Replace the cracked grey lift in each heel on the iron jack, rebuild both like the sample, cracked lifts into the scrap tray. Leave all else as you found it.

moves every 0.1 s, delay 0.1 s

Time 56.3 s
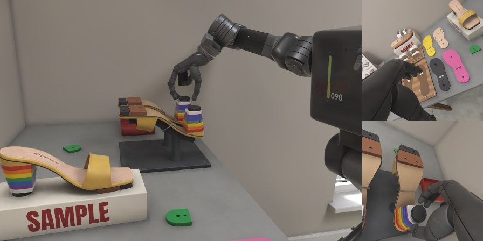C516 R504546482498600500414498551042t515518625i524575625m506575625r490540566l479539560e544497546 L569509346500600500594500533096t515512623i521394624m504394625r487393622l472396602e631501298

R500499500501541499500i500496500m500496500e473477467
R500500501501524499500t500505500i500496500m500495500
R501499501500509500500t500505500i500496500m500495500
Rt500501500i500496500m500495500
Rt500499500i500499500m500501500
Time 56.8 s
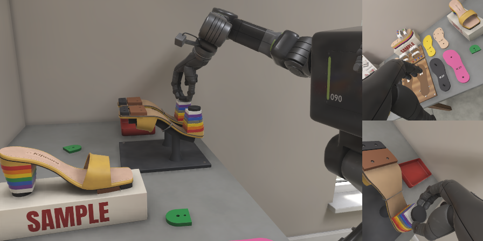C516 R504546482498600501440498580030t515524625i524569625m506569626r490540566l479539560e537491537 L569509346500600500594500533096t515512623i521394624m504394625r487393622l472396602e631501298

R500500500t500505499m500499500r500500499
Rt500511498i499497500m500497499r500500497l500500498
R500499500500494500500t501514497i499495499m500494498
R500499500500481500500t501512497r500500497l501500497
R500499501500466500500t501512497i499494498m500493498r500500497
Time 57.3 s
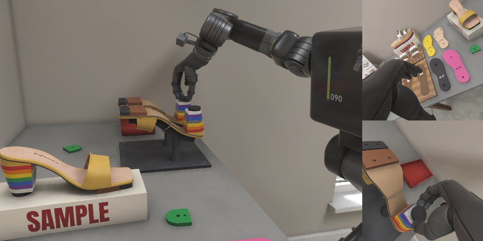C516 R504546482499600501431498573029t515526624i524569625m506569625r491540563l479539557e539492540 L569509346500600500594500533096t515512623i521394624m504394625r487393622l472396602e631501298

R501499501500453500500l501500498
R501499501500446500500r499500497l500500498
R500499501500444500500t500512497l500500498
R500499500500445501500r500500497l500500498
R500500500500447501500
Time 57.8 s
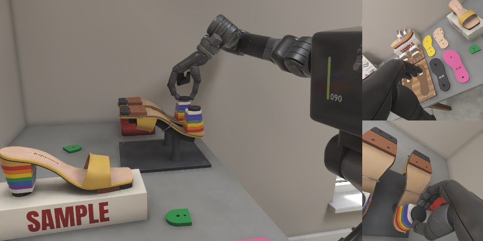C516 R504546482499600500400499500028t516525624i524569625m506569625r490540560l479540554e554507555 L569509346500600500594500533096t515512623i521394624m504394625r487393622l472396602e631501299

R500500500499448500500r500501498l500501498
R500499500500449500500
R500499500500449500500
R500500499500449500500t499512497r500501499l500501499
R500500499499449500500
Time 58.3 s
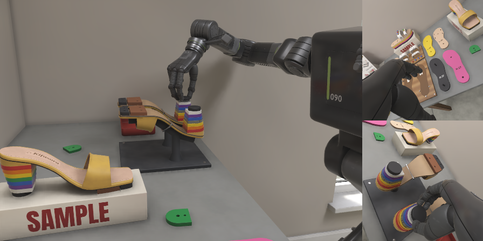C516 R504546482500600499446499416028t516526624i524569625m506569625r490541557l478541552e565517561 L569509346500600500594500533096t515512623i521394624m504394625r487393622l472396602e631501299

R500499499499448501500e478483491
R500499500500445501500r499501499e470474485 Le502499501
R500500499500446500500t500507499i500497500m500496499r500501499
R500499499500452500500t500501500i500499500m500499500r500499500
R500500499499471500500t500499500i500501500m500501500r500499501e480486485
